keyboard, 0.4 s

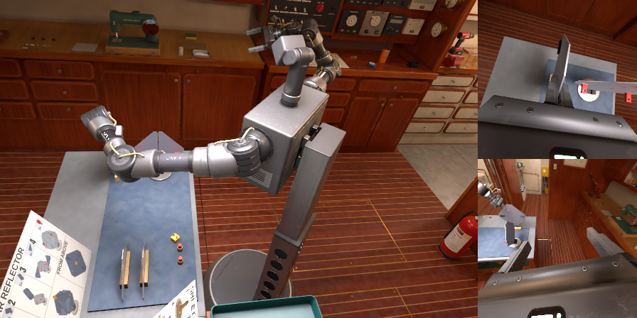R 131 601 1604, -94 35 1, -12 -34 93, 110. L -442 936 1167, -11 78 62, 99 0 17, 2. Base. Camera 2018, 8 64 76, 99 -13 0

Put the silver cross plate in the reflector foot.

L> d3 r9 w1 x2
